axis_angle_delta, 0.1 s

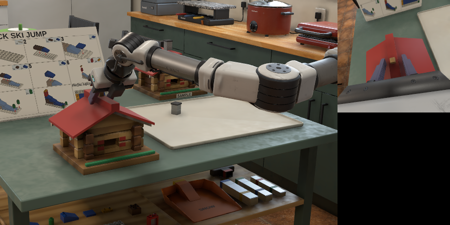R 786 403 156, 68 -20 -70, -28 -96 0, 44. Base. Camera -302 1371 545, 63 -72 -28, -75 -66 2

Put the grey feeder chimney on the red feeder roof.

position: 0.0 0.0 0.2; rotation: -0.54 0.79 -0.30 0.1; gripper: 4.7
